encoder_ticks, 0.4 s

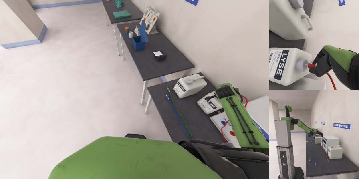R joints 0 54 94 -65 11, 463 -603 237, -13 -73 -67, 98 -20 3, 3, tips 17 34 124, 16 60 125, 7 45 62, -10 44 56. Torso joints 842. Base. Head 4 58. Camera 119 4 783, 53 4 -85, 7 -100 0
2046,2658,3119,1307,2168,3,17,34,124,16,60,125,7,45,62,-10,44,56,842,0,0,2048,2094,2707

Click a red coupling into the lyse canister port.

2048,2662,3126,1301,2166,0,17,45,121,17,47,121,7,45,62,-10,43,55,842,0,0,2048,2094,2707
